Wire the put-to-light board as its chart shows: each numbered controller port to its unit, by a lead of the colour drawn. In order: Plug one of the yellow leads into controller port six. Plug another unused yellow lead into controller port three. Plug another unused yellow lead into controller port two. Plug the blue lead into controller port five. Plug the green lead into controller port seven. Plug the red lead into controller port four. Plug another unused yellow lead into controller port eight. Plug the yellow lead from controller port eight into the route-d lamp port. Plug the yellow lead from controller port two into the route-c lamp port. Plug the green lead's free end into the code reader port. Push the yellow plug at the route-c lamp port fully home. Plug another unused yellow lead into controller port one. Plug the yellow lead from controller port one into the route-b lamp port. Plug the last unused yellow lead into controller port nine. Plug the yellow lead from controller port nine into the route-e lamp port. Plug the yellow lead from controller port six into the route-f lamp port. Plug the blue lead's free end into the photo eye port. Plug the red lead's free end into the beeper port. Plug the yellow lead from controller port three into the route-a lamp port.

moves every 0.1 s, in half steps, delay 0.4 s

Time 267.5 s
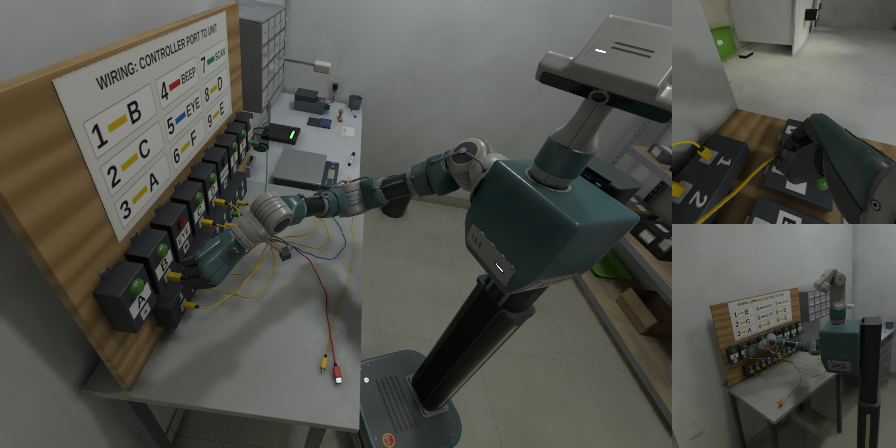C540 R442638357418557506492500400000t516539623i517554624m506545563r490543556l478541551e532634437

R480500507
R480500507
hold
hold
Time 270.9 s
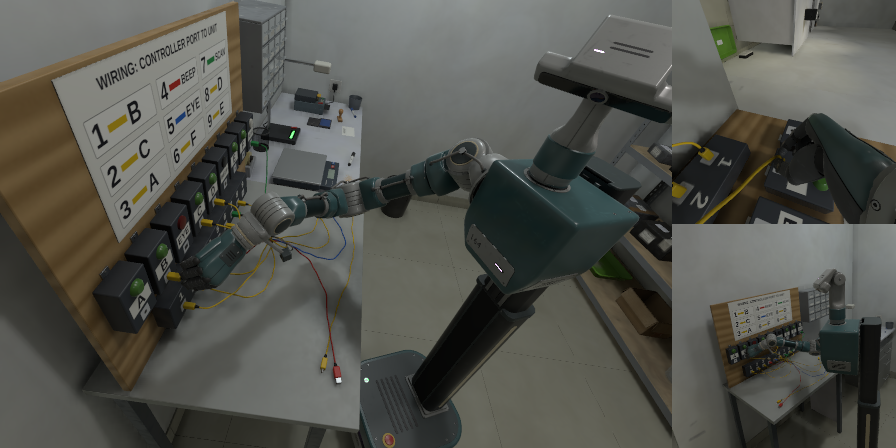C540 R443638357418557506492499400000t515538623i517554624m506543573r490540565l478539559e533634437

Rt501510497i502492497m500500497l500500498
Rt501507498i501494498m500500497r500500497l500500498
R500498500t500505499i500496499m500500497l500500498
R498498500t500503499i500498499m500501498r500501498l500501498
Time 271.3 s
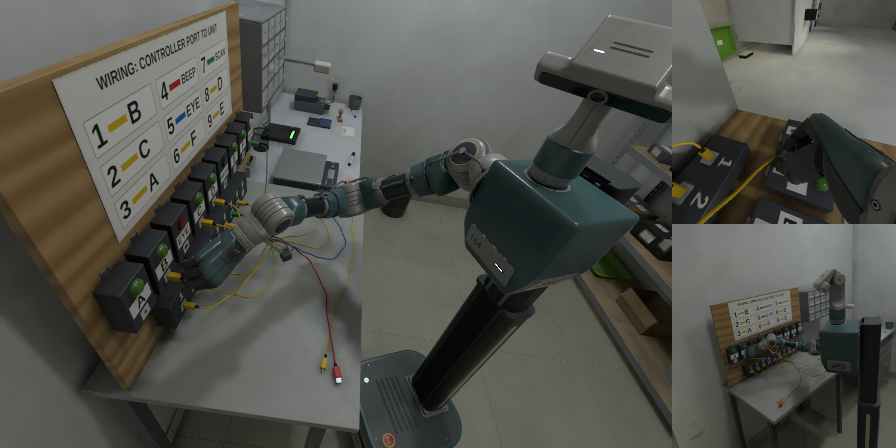C540 R443638357418557506492499400000t515538624i516554625m506544570r490540562l479540556e533634437

R494496502r500502500l500501500
R492496502t500504499m500500501l500500501
R492496504
Rt499505499i500496499r500500501
R494498502t500507498i501494498r499500500
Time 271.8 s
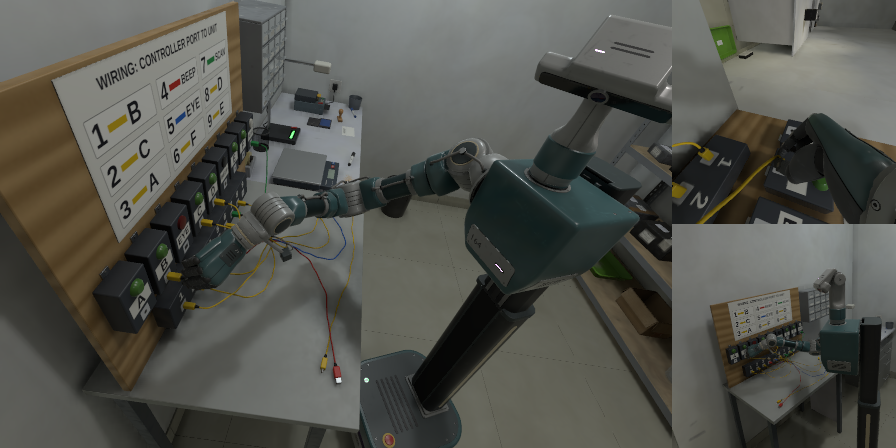C540 R443638357418557506492499400000t515537624i516554625m506544566r490540559l479540553e533634437

R494498502i501493498m500500499r499501499l500501499
Rt499506498i501494498m500500498r500501498l500501498
Rt499504499i500496499m500500499l500500499
Rt499503499i500497499m500500501r500499500l501500500
R494496502t499509497i501491497m500500502r500499502l501499502
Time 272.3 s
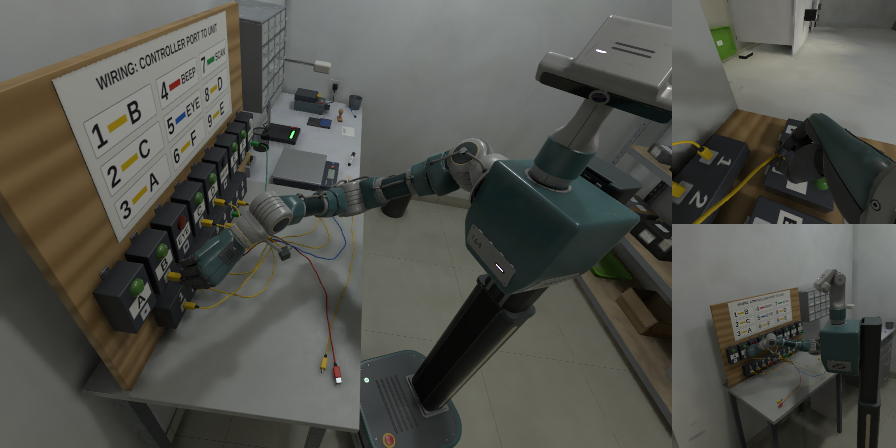C540 R442638357418557506492499400000t517538624i517555625m506544567r490542559l478540554e532634437

R490496505t500519492i503481492l501500501
R488496505t502528487i505473486m500500499r500501500
R488496507m500500497r500501498l500501498
R488494505
Ri502473486m500501498r500501497
Rm500501498l500501498
